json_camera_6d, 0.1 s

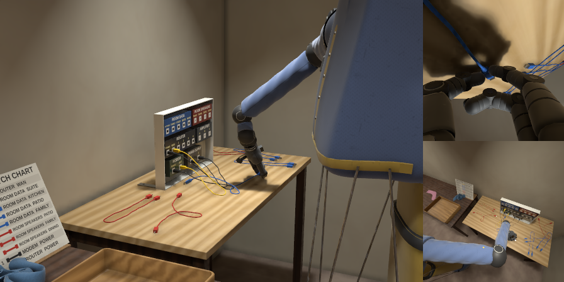R 231 139 2500, 29 61 73, -38 -63 68, 0, tips 0 -26 165, 15 1 171, -15 -25 119. Base. Camera 1573, 0 -97 -23
{"arm": {"position": [0.231, 0.139, 2.500], "rotation": [-0.879, 0.475, -0.046, -0.376, -0.630, 0.680], "gripper": 0.000, "thumb": [0.000, -0.026, 0.165], "index": [0.015, 0.001, 0.171], "middle": [-0.015, -0.025, 0.119]}, "base": [0.000, 0.000, 0.000]}

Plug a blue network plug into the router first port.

{"arm": {"position": [0.240, 0.109, 2.498], "rotation": [-0.879, 0.476, -0.044, -0.375, -0.630, 0.679], "gripper": 0.000, "thumb": [0.000, -0.011, 0.159], "index": [0.015, -0.020, 0.157], "middle": [-0.015, -0.025, 0.119]}, "base": [0.000, 0.000, 0.000]}
